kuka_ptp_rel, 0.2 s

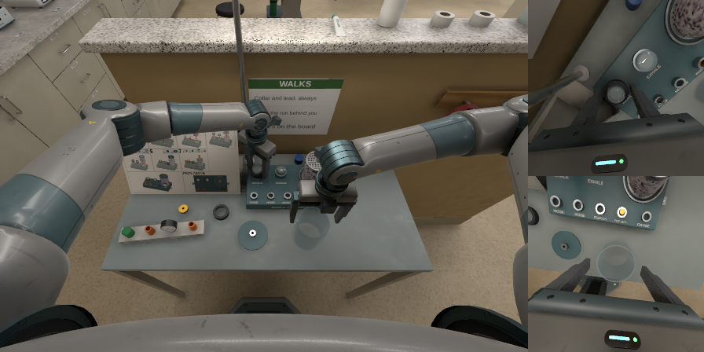R joints 80 38 -106 135 -112 80 -80, 398 -147 148, 0 1 -100, 0 -100 -1, 120. L joints 73 14 -98 79 -104 75 -154, 630 25 69, 0 0 -100, -66 -75 0, 66. Torso joints 835. Base. Head 0 55. Camera 129 -1 749, 57 0 -82, 0 -100 0

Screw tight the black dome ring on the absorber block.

L: PTP_REL {A1 -1.08, A2 -0.03, A3 1.93, A4 -0.19, A5 -1.18, A6 1.59, A7 23.64}
